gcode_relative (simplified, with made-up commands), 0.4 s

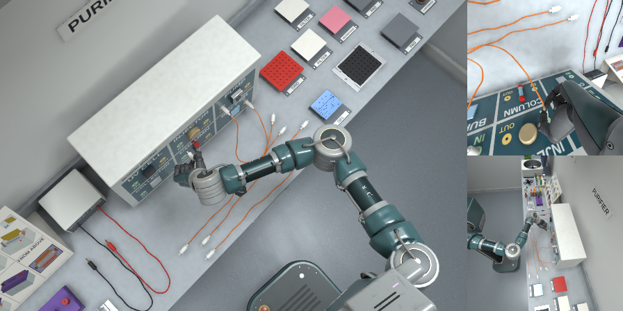R 639 5 199, 76 -48 -43, -5 62 -79, 3, tips 18 33 107, 19 57 108, 7 46 62, -10 43 56, -22 42 50. Base. Camera 292 161 1483, 20 -19 -96, -66 -76 1

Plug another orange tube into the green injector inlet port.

G91 G1 X16.6 Y1.0 Z-1.3 A-0.1 B0.1 C0.2 S0.4
M100 (thumb) -0.4 0.1 -0.5
M100 (index) 0.1 0.0 -0.8
M100 (middle) 0.0 0.5 -0.6
